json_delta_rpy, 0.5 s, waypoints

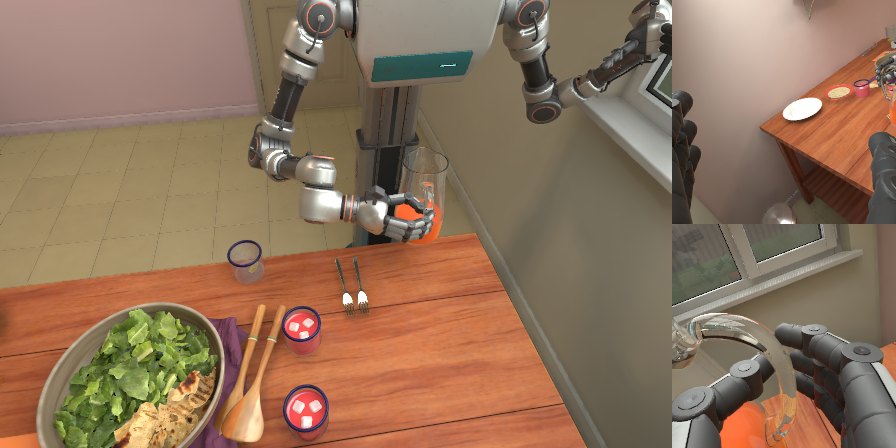R 538 -93 283, 24 97 -9, 94 -25 -23, 8, tips 0 -14 144, 23 3 144, 0 11 146, -23 13 148. L 337 434 500, 80 -60 -7, -57 -72 -40, 126, tips 0 76 145, 23 -74 147, 0 -74 147, -23 -74 147. Base. Camera 1084 -360 890, -67 9 -73, 14 99 -1

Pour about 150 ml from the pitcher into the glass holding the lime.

{"right": {"position": {"x": -13.3, "y": -111.3, "z": 20.5}, "rotation": {"roll": -0.6, "pitch": -3.5, "yaw": -11.9}, "grip": 0.00, "thumb": {"thumb_x": 0.0, "thumb_y": 26.4, "thumb_z": -13.9}, "index": {"index_x": 0.0, "index_y": -1.5, "index_z": -0.5}, "middle": {"middle_x": 0.0, "middle_y": -16.0, "middle_z": -7.0}, "ring": {"ring_x": 0.0, "ring_y": -27.1, "ring_z": -13.2}}, "left": {"position": {"x": -0.6, "y": 0.4, "z": -0.3}}, "base": {"forward": 0.0, "left": 0.1, "turn_left": 0.0}}
